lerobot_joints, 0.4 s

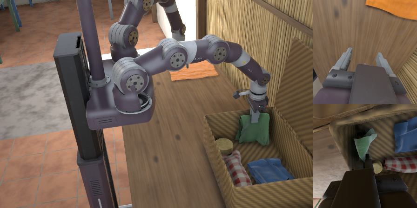R joints -13 74 10 51 6 44 12, 580 -47 143, 0 7 -100, -4 -100 -7, 7. L joints 46 46 29 79 0 26 45, 359 494 170, 0 -1 -100, 100 2 0, 75. Torso joints 885. Base. Camera 52 -1151 1011, 8 84 -54, 99 -14 -8
{"right_j1.pos": -13.4, "right_j2.pos": 74.5, "right_j3.pos": 9.5, "right_j4.pos": 50.7, "right_j5.pos": 6.0, "right_j6.pos": 44.1, "right_j7.pos": 11.6, "right_grip.pos": 7, "left_j1.pos": 45.8, "left_j2.pos": 46.2, "left_j3.pos": 29.4, "left_j4.pos": 78.5, "left_j5.pos": 0.2, "left_j6.pos": 26.2, "left_j7.pos": 45.1, "left_grip.pos": 79, "t1.pos": 884.6, "forward.pos": 0.0, "left.pos": 0.0, "turn_left.pos": 0.0}

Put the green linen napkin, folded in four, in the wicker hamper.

{"right_j1.pos": -8.9, "right_j2.pos": 75.2, "right_j3.pos": 11.6, "right_j4.pos": 51.2, "right_j5.pos": 15.0, "right_j6.pos": 40.7, "right_j7.pos": 0.1, "right_grip.pos": 7, "left_j1.pos": 45.8, "left_j2.pos": 46.3, "left_j3.pos": 29.4, "left_j4.pos": 78.5, "left_j5.pos": 0.2, "left_j6.pos": 26.2, "left_j7.pos": 45.1, "left_grip.pos": 79, "t1.pos": 884.6, "forward.pos": 0.0, "left.pos": 0.0, "turn_left.pos": 0.0}
